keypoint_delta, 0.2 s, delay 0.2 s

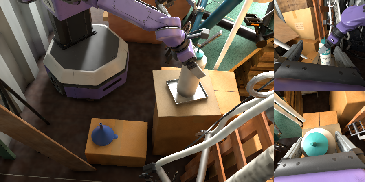R 242 658 617, 63 78 4, 6 0 -100, 94. L 179 546 780, 45 7 -89, -86 28 -42, 94. Camera 1289, 2 80 60, 100 -3 0

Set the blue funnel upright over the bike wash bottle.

R444495496500501499499501499 L500500500
